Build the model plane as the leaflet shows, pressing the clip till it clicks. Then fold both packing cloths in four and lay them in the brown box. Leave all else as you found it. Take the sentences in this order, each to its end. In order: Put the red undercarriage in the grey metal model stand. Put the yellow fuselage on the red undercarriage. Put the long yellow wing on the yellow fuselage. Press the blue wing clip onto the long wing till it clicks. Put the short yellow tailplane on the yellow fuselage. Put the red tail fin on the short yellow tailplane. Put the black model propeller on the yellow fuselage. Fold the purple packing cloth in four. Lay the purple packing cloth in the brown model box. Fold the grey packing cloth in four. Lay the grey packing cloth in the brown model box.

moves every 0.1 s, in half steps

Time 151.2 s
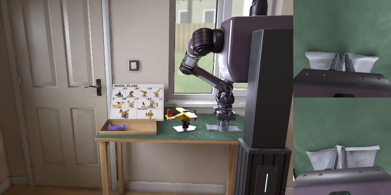C512 R631627589499599490599500486020e674510556 L628627567501599510401500514016e563519561

R502504496500500500490 L500504496500500500492
R502504496500500500491 L500504496500500500492
R502504496500500500492 L500504498500500500495
R502504496500500500495
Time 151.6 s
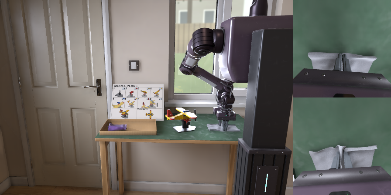C512 R631627589499600490599500486009e674510556 L628627567501599510401500514002e563519561

R502504496500500500495
hold
R504496496 L498496498
R504474496498502500500 L498474498500502498500
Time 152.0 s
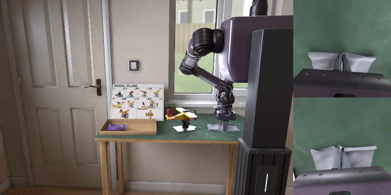C512 R631626588499599490599500486004e674510556 L628626567502599510401500514002e563519561

R504446498498506500500 L498444500500504498500
R504416498500510500500 L494416499500508500500e480454518
R506402497500516500500 L490404499500516502500e478442520
R508398499498528500500 L487398505500528502500
